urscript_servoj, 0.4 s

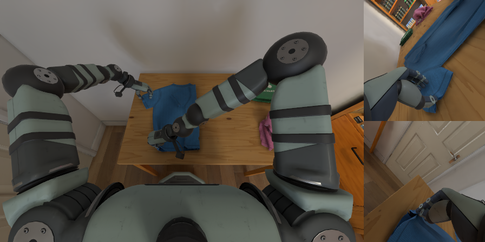R joints 122 3 51 126 5 12 -65, 292 111 41, 0 10 -100, 3 99 10, 0, tips 8 37 103, 17 36 103, 2 44 108, -11 38 102. L joints 113 27 20 69 -12 -47 -86, 583 208 24, 0 0 -100, -20 98 0, 31, tips 13 -18 105, 18 -61 105, 3 -61 105, -11 -61 102. Torso joints 647. Base. Head 0 60. Camera 121 1 563, 49 0 -87, 0 -100 0
servoj([2.1240, 0.0555, 0.8977, 2.2009, 0.0893, 0.2059, -1.1402]) # right
rq_move(255) # right
set_thumb([0.008, 0.037, 0.103]) # right
set_index([0.017, 0.036, 0.103]) # right
set_middle([0.002, 0.044, 0.108]) # right
set_ring([-0.011, 0.038, 0.102]) # right
servoj([1.9757, 0.4669, 0.3431, 1.2025, -0.2154, -0.8246, -1.4945]) # left
rq_move(157) # left
set_thumb([0.013, -0.018, 0.105]) # left
set_index([0.018, -0.061, 0.105]) # left
set_middle([0.003, -0.061, 0.105]) # left
set_ring([-0.011, -0.061, 0.102]) # left
set_torso([0.647])
set_base([0.000, 0.000, 0.0000])
set_head([0.0007, 1.0494])

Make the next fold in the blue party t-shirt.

rq_move(254) # right
set_thumb([0.018, 0.070, 0.082]) # right
set_index([0.015, 0.018, 0.092]) # right
set_middle([0.005, 0.028, 0.098]) # right
servoj([1.9426, 0.4629, 0.3454, 1.1855, -0.2244, -0.8130, -1.5009]) # left
rq_move(156) # left
set_middle([0.002, -0.061, 0.105]) # left
